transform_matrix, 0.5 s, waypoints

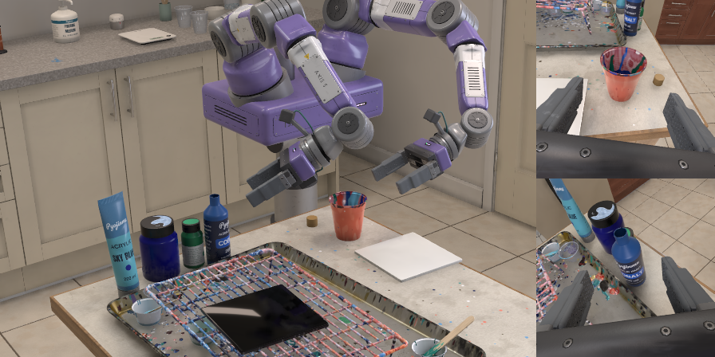R 476 -435 154, -46 -72 -52, -82 56 -6, 80. L 516 -122 106, -17 -92 -34, -97 21 -8, 94. Camera 1818 -1295 819, -77 51 -37, 57 82 -4
right matrix: -0.334 -0.824 -0.457 0.476 -0.402 0.563 -0.722 -0.435 0.852 -0.057 -0.520 0.154; gripper: 0.080
left matrix: -0.147 -0.974 -0.171 0.516 -0.318 0.210 -0.925 -0.122 0.937 -0.081 -0.340 0.106; gripper: 0.094

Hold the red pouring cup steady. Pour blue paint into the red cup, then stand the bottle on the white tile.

right matrix: -0.243 -0.848 -0.472 0.474 -0.387 0.531 -0.754 -0.439 0.890 -0.001 -0.457 0.147
left matrix: -0.042 -0.984 -0.173 0.516 -0.255 0.178 -0.950 -0.128 0.966 0.005 -0.259 0.101
